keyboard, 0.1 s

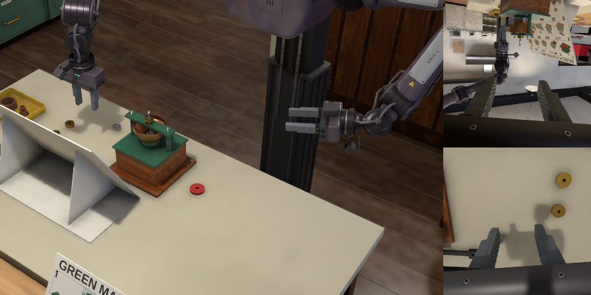R -347 1078 1500, 0 100 0, -90 0 44, 44. L 205 972 1304, -97 12 21, -21 0 -98, 53. Base. Camera 1200, 2 63 77, 100 -3 0

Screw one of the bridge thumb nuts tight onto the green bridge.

R> a16 f16 w11 q8
